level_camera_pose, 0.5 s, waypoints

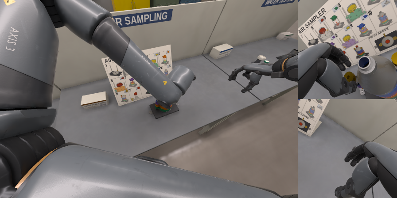R 434 348 340, 0 100 1, -17 -1 98, 65, tips 17 6 123, 27 88 125, 6 88 125, -13 41 67. L 49 414 327, 0 100 0, 58 0 -81, 37, tips 17 -21 123, 26 -75 124, 6 -74 124, -13 -40 65. Base. Camera 586, 0 81 58, 100 0 0
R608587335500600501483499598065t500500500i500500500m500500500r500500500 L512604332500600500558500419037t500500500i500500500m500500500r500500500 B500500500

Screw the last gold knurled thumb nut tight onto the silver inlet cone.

R608587335500600501482499598066r500500499 L513603331500600500583500444039t500504502i500500501m500499502r500500502 B500500499
